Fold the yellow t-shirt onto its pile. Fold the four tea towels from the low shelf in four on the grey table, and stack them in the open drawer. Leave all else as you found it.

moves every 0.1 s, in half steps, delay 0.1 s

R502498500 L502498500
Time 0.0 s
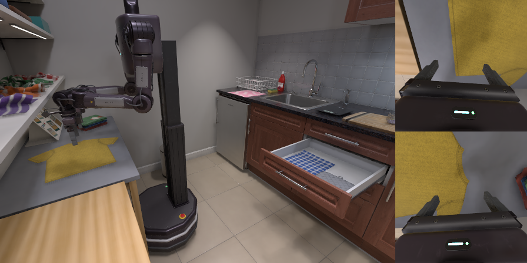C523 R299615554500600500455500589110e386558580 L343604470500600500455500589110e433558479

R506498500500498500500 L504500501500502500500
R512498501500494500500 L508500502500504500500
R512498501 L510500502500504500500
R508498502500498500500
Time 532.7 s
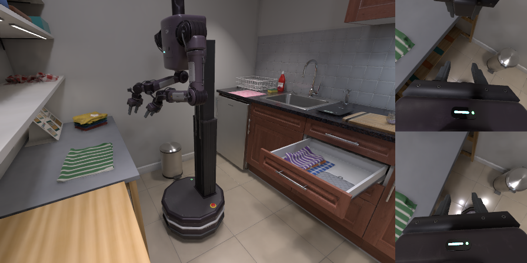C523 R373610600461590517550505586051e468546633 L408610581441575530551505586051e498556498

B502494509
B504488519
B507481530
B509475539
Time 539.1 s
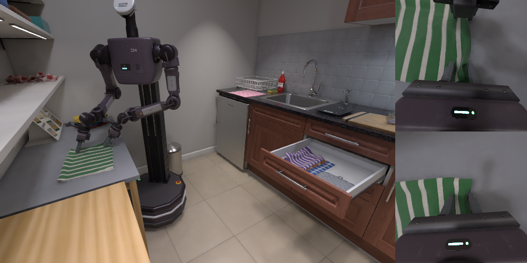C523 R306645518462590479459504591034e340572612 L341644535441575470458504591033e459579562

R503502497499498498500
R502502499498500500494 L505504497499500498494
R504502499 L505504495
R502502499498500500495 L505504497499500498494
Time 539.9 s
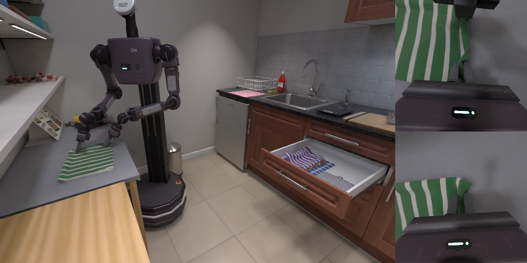C523 R307645516464590476458508591014e342572612 L342644533443575467458508591011e459579561

R503502497493500496500 L505504495493500496500
R503502497491500496500 L506504493491500496500
R505502495492500498500 L506504493493500496500
R505502495494500499500 L506504493
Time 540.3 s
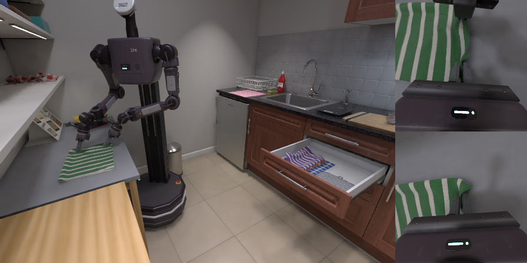C523 R307645515467590471459514590006e346571614 L342644532444574463459514590007e458579560

L506504493499498498500
L506504493499498498500
hold
hold
R504498491 L507500489
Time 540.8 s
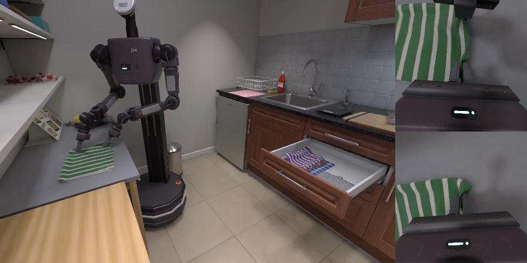C523 R307645515467589470459516590006e347571614 L342644532445574462459515590007e458579560

R507492487502500500500 L508492485
R508480484504500501495 L509482482502500500495
R509472480 L511472480504500501500
R510470478501500502500 L512470478504500501500
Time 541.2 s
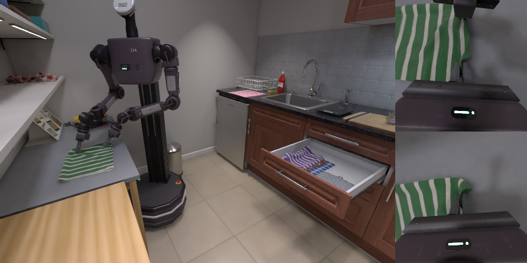C523 R308643512467590471459514590005e345572612 L343642529445575463459514590006e459579559

R509470480503500503500 L512470478
R509470480504500501500 L510470478501500502500
R509470480504500501500 L510470478503500503500
R509470480503500503500 L510470478503500503500
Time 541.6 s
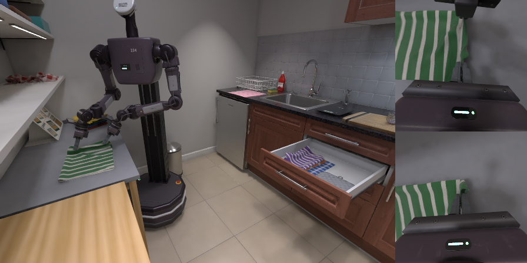C523 R310636507466590473459512590003e340573608 L345636524444575465459512590003e463578558

R509470480 L512472478504500501500
R508476484502500500500 L508478484
R505484489502500500500 L506486491502500500500
R503492497502500500500 L503492497
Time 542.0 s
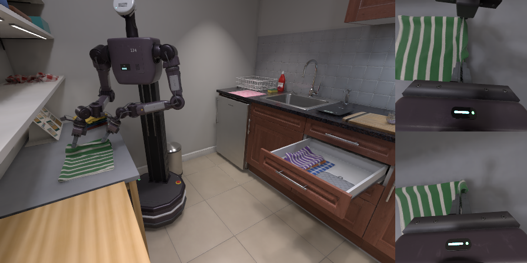C523 R312630503465590474459510591003e331574602 L347630519443575467459509591003e466578557

hold
hold
R503494497 L505494497
R504490493 L506490491
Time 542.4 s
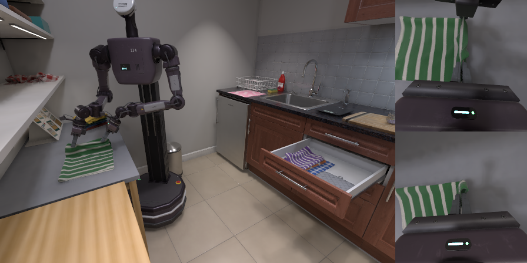C523 R312629502465590475459509591003e329574600 L347629519443575467459509591003e466578557

R506486485502500500500 L507488487501500502500e506498491
R509482480 L508484484
R510480476503500503500 L510480476502500500500
R511480474 L511478472504500501500
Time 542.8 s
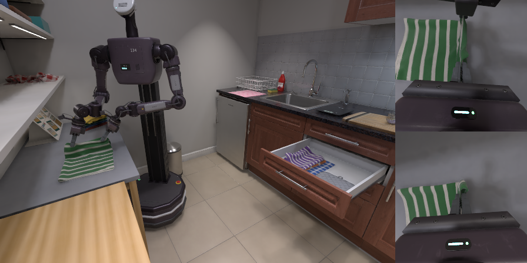C523 R313627499465590476459508591003e324574595 L349627516443575467459508591003e467578556

R512480468502500500500 L514480469
R515480467504500501500 L515482467504500501500
R515484465 L515486465503500503500
R513490464504500501500 L515492465503500503500
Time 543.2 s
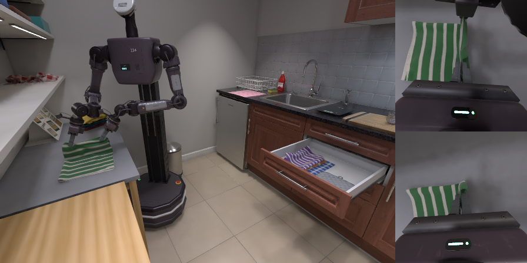C523 R316623492463590478458505591003e314572582 L351622508442576469459505591003e468578556

R518496463504500501500 L517498465504500501500
R516500463503500503500 L517502465504500501500
R518506463504500501500 L516506463503500503500
R518510463504500501500 L516510463503500503500
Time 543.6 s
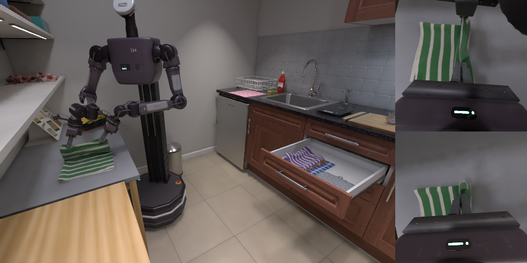C523 R319622483462590481459502591003e313571571 L354622500441576471459502591003e467578556

R518514463503498503500 L518516463504500501500
R516516463503498503500 L518518463506500501500
R515518465504500501500 L515518465
R515518465504500501500 L515518467503500503500
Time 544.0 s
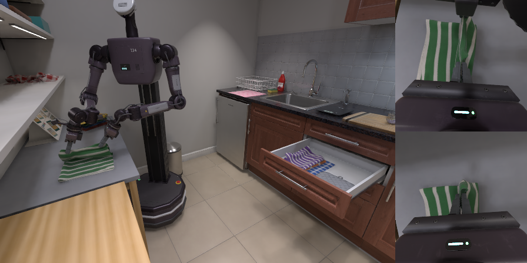C523 R322626474461591484458498591003e320572562 L358625491440576474459498591003e466578554

R515520467503500503500 L514520469505500503500
R514520469503500503500 L514522469
R512520470503500503500 L514522469504500501500
R511524472504500501500 L514524470506500501500
